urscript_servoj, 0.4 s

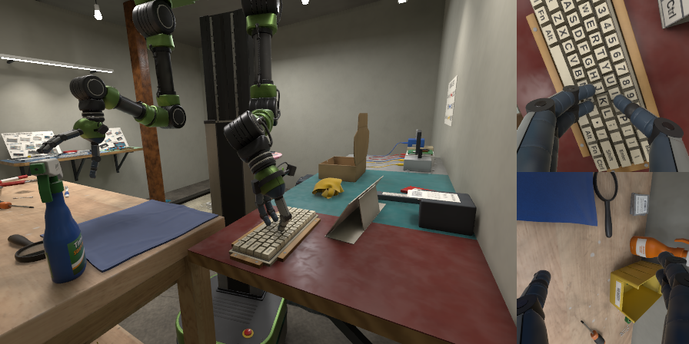R joints 6 -10 121 0 -112 0, 473 -262 195, 64 -7 -77, 76 -8 64, 126, tips 0 -75 146, 12 74 147, -12 74 147. L joints 10 -3 91 -31 -72 -138, 417 346 45, -27 4 -96, 61 78 -13, 22, tips 0 22 146, 12 -17 146, -12 -18 147. Torso joints 816. Base. Camera 978 506 296, -92 -33 -21, -33 94 -4
servoj([0.1057, -0.1731, 2.1199, 0.0010, -1.9501, 0.0044]) # right
rq_move(0) # right
set_thumb([0.000, -0.075, 0.146]) # right
set_index([0.012, 0.074, 0.147]) # right
set_middle([-0.012, 0.074, 0.147]) # right
servoj([0.1709, -0.0575, 1.5887, -0.5458, -1.2528, -2.4092]) # left
rq_move(210) # left
set_thumb([0.000, 0.022, 0.146]) # left
set_index([0.012, -0.017, 0.146]) # left
set_middle([-0.012, -0.018, 0.147]) # left
set_torso([0.816])
set_base([0.000, 0.000, 0.0000])

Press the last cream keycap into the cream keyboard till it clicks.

servoj([0.1989, -0.0706, 1.6169, -0.4828, -1.2473, -2.4213]) # left
rq_move(214) # left
set_thumb([0.000, 0.020, 0.146]) # left
set_index([0.012, -0.018, 0.146]) # left
set_base([0.000, 0.000, -0.0002])
